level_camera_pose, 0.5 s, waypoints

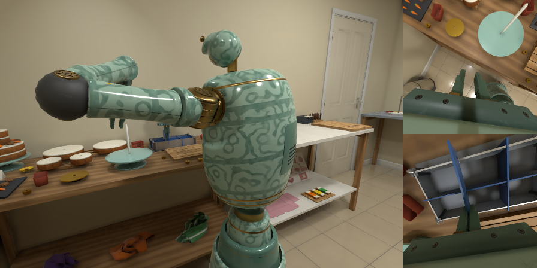R -239 287 1230, 0 100 -1, 91 1 42, 2. L -322 114 696, -33 92 23, 75 10 66, 22. Base. Camera 1222, -1 22 97, 100 3 0
R440572557500600499591501542002 L419529424467592523575510566022 B500500500

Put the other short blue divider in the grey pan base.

R440578557500600499591501542000
